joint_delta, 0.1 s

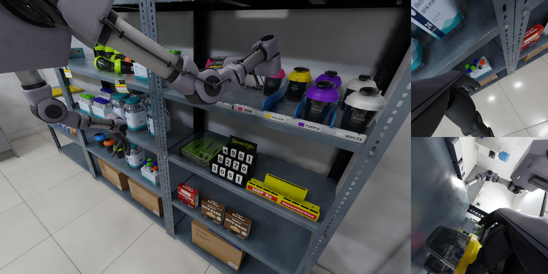R joints 46 25 65 103 -103 -151, 631 -234 1363, 61 76 -22, -78 62 0, 96, tips 15 -12 123, 26 105 124, 5 106 125, -16 106 122, -40 102 103. L joints 0 -3 63 -11 -56 14, 330 262 858, -50 0 -87, -85 -18 49, 96, tips 15 12 123, 26 -105 124, 5 -106 125, -16 -106 122, -40 -102 103. Torso joints 762. Base. Camera -136 -672 1529, 71 49 -50, 58 -81 3

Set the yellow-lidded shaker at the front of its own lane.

R509482480480502487500t500500500i500500500m500500500r500500500l500500500 B500500500
